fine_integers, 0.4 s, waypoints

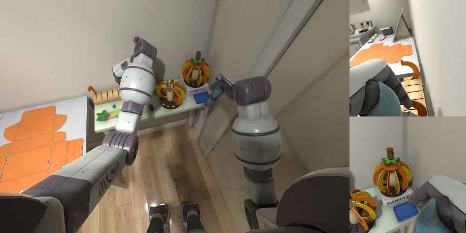R 537 -196 211, 12 46 -88, 88 -46 -12, 119, tips 21 -14 152, 30 130 154, 6 130 155. L 755 252 146, 30 22 -93, 44 -90 -7, 0, tips 22 -44 153, 24 -74 155, 9 -55 93. Base. Camera 115 -4 758, 51 -3 -86, -6 -100 0
53699,-19583,21134,-23758,-13849,-4948,11900,2129,-1356,15191,2995,12958,15361,574,13025,15452,75546,25199,14575,-28763,-6501,-5183,11,2161,-4354,15292,2443,-7356,15463,892,-5455,9316,0,0,0

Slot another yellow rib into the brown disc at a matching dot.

53709,-19588,21140,-23757,-13849,-4950,11900,2124,-1353,15192,2996,12954,15362,572,13022,15453,75548,25186,12862,-28808,-6333,-5203,141,2165,-4425,15297,2439,-7274,15447,893,-5456,9328,72,105,9
